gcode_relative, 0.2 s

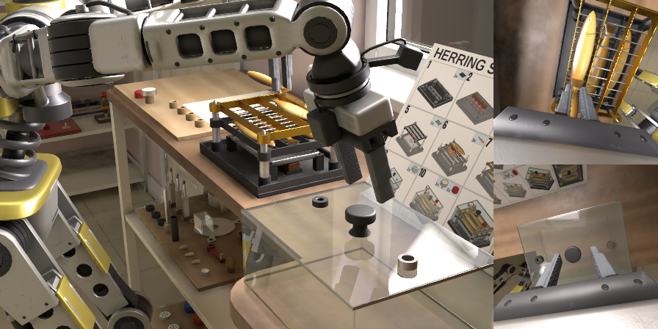R 536 -537 203, 28 12 -95, 39 -92 0, 55. L 493 103 151, 4 -9 -100, -92 -39 0, 15. Base. Camera 365 -1313 539, 3 93 -37, 100 -5 -3

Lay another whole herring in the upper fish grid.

T2 G91 G1 X0.9 Y-46.0 Z0.3 A0.0 B0.0 C0.0 S10.9
